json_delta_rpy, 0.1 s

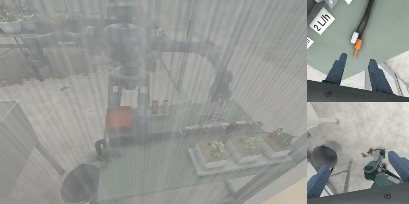R 170 -519 129, 0 0 -100, -100 0 0, 110. L 377 586 115, -22 23 -95, -70 -71 0, 41. Base. Camera 1039 164 644, -77 4 -63, 1 100 6

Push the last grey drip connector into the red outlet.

{"left": {"position": {"x": 1.9, "y": 2.7, "z": -13.2}, "rotation": {"roll": 0.8, "pitch": 0.8, "yaw": -0.7}}}
